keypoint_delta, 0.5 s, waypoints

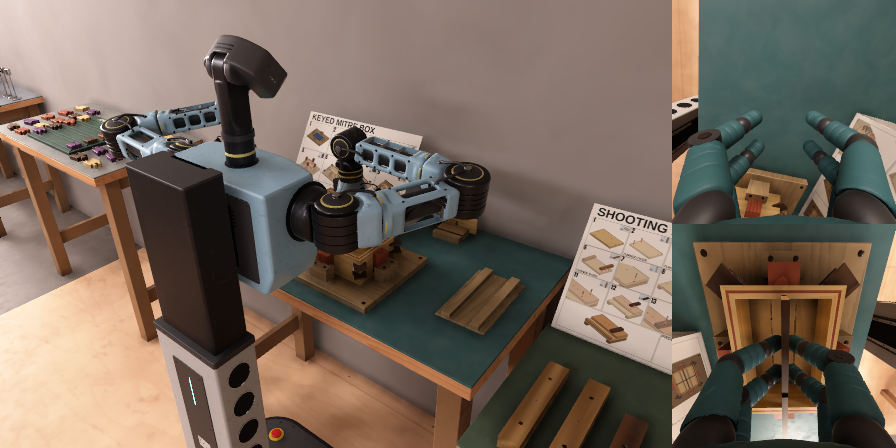R 18 661 1158, 2 100 -4, -65 -2 -76, 0, tips 19 -7 130, 19 9 130, -19 8 131, -19 -7 131. L -291 646 1422, 0 100 0, 42 0 91, 44, tips 19 30 131, 19 -30 131, -19 -30 131, -19 30 131. Base. Camera 781, -2 49 87, 100 4 0

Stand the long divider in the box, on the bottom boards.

R505512496495501509490500503t500517491i500470481m500470480r500528481 L500500500502500504498500496t500500500i500500500m500501500 B500500500
